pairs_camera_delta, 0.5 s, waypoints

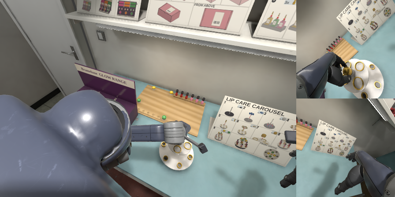R 420 206 372, 0 70 71, 77 -45 44, 96, tips 15 -12 123, 21 106 124, 4 106 125, -13 107 122, -28 104 102. L 163 199 628, -1 70 71, -59 57 -57, 14, tips 15 -27 125, 15 -68 126, 6 -43 74, -10 -40 66, -21 -39 60. Base. Head 51 46. Camera 787, 0 -70 -72

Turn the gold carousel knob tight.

R: position x=+0 y=+0 z=+0 rotation rx=+0.1 ry=+0.0 rz=+0.0 | L: position x=+0 y=+0 z=+0 rotation rx=-0.1 ry=+4.5 rz=+4.7 grip=-14 thumb thumb_x=+2 thumb_y=-18 thumb_z=-5 index index_x=+3 index_y=+20 index_z=-6 middle middle_x=+0 middle_y=+0 middle_z=-6 ring ring_x=+0 ring_y=+0 ring_z=-5 little little_x=+1 little_y=-1 little_z=-4 | base forward=+0 left=+0 turn_left=+0.0
